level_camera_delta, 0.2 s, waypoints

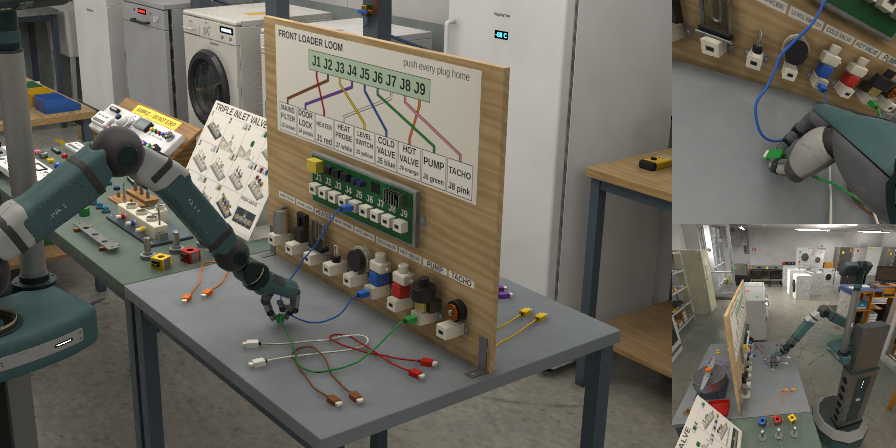R -131 967 2135, -7 94 33, 98 0 20, 6, tips 16 30 124, 16 59 125, 7 43 71. Base. Camera 995, 0 33 94, 100 1 0

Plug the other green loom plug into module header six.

R502500500500500500494t501509498i501491497m500500498 B500500500
